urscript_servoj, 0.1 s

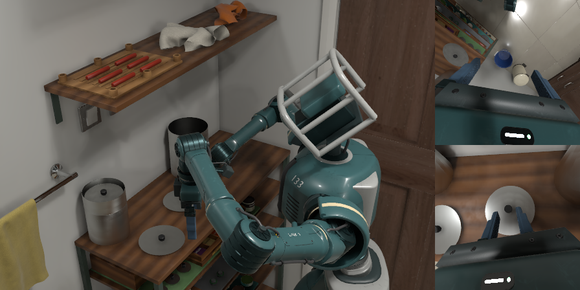R joints 72 75 -91 123 -142 63 76, 474 -345 63, 60 -14 -79, -23 -97 0, 36. L joints 127 44 -96 107 -58 101 -115, 379 171 329, 0 0 -100, 0 100 0, 110. Torso joints 393. Base. Camera 224 1253 1176, 7 -86 -50, -100 -7 -2
servoj([1.2549, 1.3153, -1.5828, 2.1450, -2.4731, 1.0981, 1.3193]) # right
rq_move(172) # right
servoj([2.2149, 0.7641, -1.6683, 1.8702, -1.0201, 1.7643, -2.0029]) # left
rq_move(0) # left
set_torso([0.393])
set_base([0.000, 0.000, 0.0000])

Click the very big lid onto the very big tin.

set_base([0.000, 0.000, 0.0003])
